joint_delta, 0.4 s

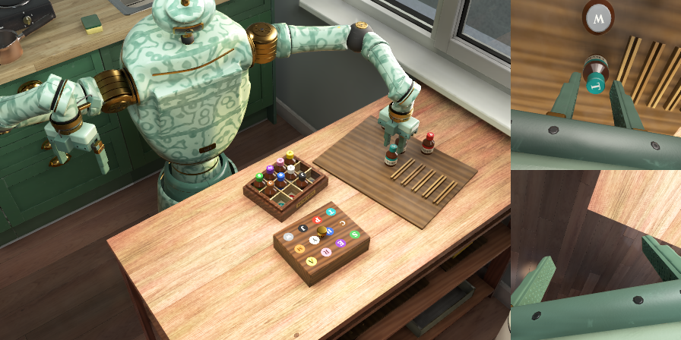R joints 163 78 -113 115 -132 160 -161, 362 -392 329, -1 1 -100, 74 67 0, 110. L joints 94 74 -83 90 122 -107 -23, 500 484 86, -1 0 -100, 96 29 -1, 38. Torso joints 223. Base. Camera 1412 -433 1237, -64 31 -71, 47 88 -4

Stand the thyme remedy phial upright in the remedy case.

L495501501500496509494500 B500500500
